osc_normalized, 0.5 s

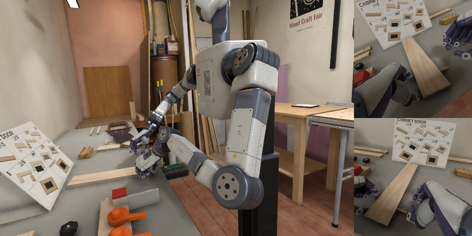R 415 -198 52, 4 51 -86, 100 -6 1, 6, tips 17 32 106, 18 62 108, 7 44 74, -10 41 66, -21 39 59. L 396 -58 15, -2 -34 -94, -100 6 0, 19, tips 15 -23 124, 15 -70 125, 6 -44 74, -10 -40 66, -22 -39 59. Base. Camera 428 682 386, -24 -95 -18, -96 26 -8

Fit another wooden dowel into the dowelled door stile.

[0.465, -0.352, 0.137, -0.539, -0.098, 0.142, 0.87, 0.000, 0.000, 0.000, 0.000, 0.000, 0.000, 0.000, 0.000, 0.000, 0.000, 0.000, 0.000, 0.000, 0.000, 0.000, 0.000, 0.000, 0.000, 0.000, 0.000, 0.000, 0.61, 0.000, 0.000, 0.000, 0.000, 0.000, 0.000, 0.000, 0.000, 0.000, 0.000, 0.000, 0.000, 0.000, 0.000, 0.000, 0.000, 0.000, 0.000]
